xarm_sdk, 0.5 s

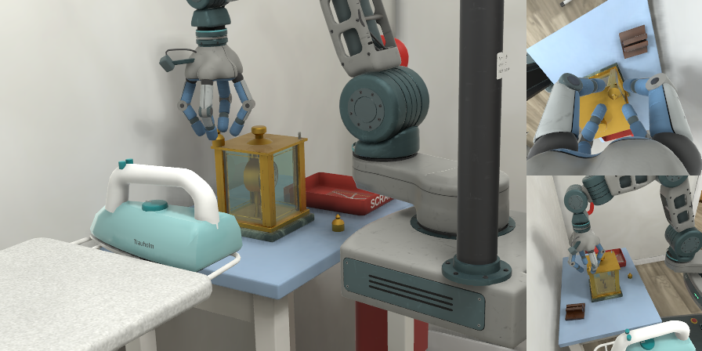R 599 -1 207, 0 0 -100, 49 -87 0, 48, tips 0 -34 157, 33 0 157, 0 34 157, -33 0 157. Base. Camera -613 1124 560, 67 -69 -26, -72 -69 -4
arm.set_servo_cartesian([598.7, -1.5, 207.3, 179.9, 0.1, 29.5])
arm.set_gripper_position(255)
arm.move_thumb(0.0, -33.6, 157.1)
arm.move_index(33.4, 0.0, 157.1)
arm.move_middle(0.0, 33.5, 157.4)
arm.move_ring(-33.4, 0.0, 157.2)
base.move(0.0, 0.0, 0.0)

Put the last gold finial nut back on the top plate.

arm.set_servo_cartesian([546.9, -39.1, 247.2, 180.2, -0.1, 58.8])
arm.set_gripper_position(258)
arm.move_thumb(0.0, -34.2, 157.0)
arm.move_index(33.7, 0.0, 157.0)
arm.move_ring(-33.8, 0.0, 157.2)
